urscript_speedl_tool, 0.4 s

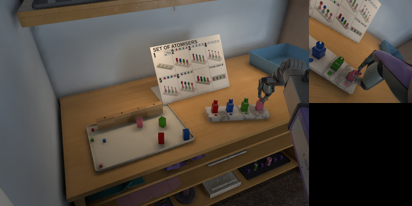R 463 573 826, -1 100 0, -3 0 100, 7, tips 15 31 122, 16 67 122, 5 38 90, -9 33 81, -18 33 72. Base. Camera 1466, -3 57 82, 100 5 0

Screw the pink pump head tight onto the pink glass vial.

speedl(in_tool([0.000, 0.000, 0.000, 0.00, 0.00, 0.00]), a=5)
rq_move(255)
set_thumb([-0.024, 0.023, -0.002])
set_index([0.022, -0.022, -0.002])
set_middle([0.000, 0.000, 0.000])
set_ring([0.000, 0.000, 0.000])
set_little([0.000, 0.000, 0.000])
set_base([0.000, 0.000, 0.000])
